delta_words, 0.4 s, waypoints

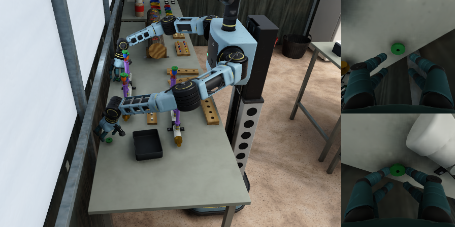R -329 881 1508, -26 94 -23, 60 -3 -80, 27, tips 19 -22 130, 19 21 130, -19 19 130, -19 -19 130. L -282 858 962, -33 90 28, -65 0 -76, 46, tips 19 31 131, 19 -31 131, -19 -32 131, -19 31 131. Base. Camera 904, 1 61 79, 100 -2 0

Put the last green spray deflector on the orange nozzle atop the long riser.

R right 2 up 13 away 3 tipaway 0 close 16t500507498i500490497m500492497r500508497 L right 0 open 1t500501500i500500500m500500500r500500500 B500500500
